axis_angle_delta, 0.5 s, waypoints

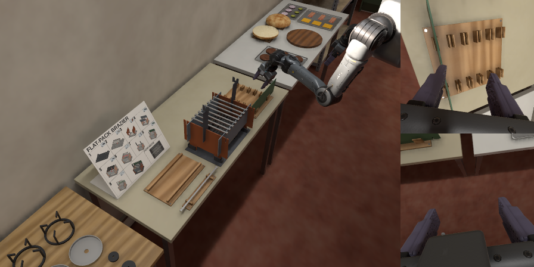R 361 -130 288, 37 13 -92, 34 -94 0, 94. L 544 257 202, 37 12 -92, 93 -3 37, 62. Base. Camera -498 1592 1389, 55 -47 -69, -65 -76 0

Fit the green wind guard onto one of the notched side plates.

right position: 0.0 0.0 0.0; rotation: 0.88 0.35 0.31 0.1
left position: 2.3 -9.5 -3.6; rotation: -0.32 0.46 0.83 36.1
